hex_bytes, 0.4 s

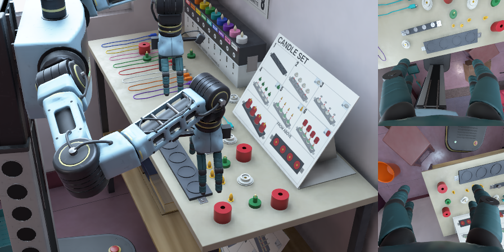R 39 823 1048, -2 99 12, -17 -12 98, 112, tips 19 -66 131, 19 66 131, -19 66 131, -19 -66 131. L -48 746 1339, 0 100 0, 14 0 -99, 112, tips 19 66 131, 19 -66 131, -19 -66 131, -19 66 131. Base. Camera 1015, 0 56 83, 100 0 0

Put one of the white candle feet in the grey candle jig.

7798618AF87F81082C000800800800800800800800800800800800800800800800800800800000800800800800800800800800800800800800800800800
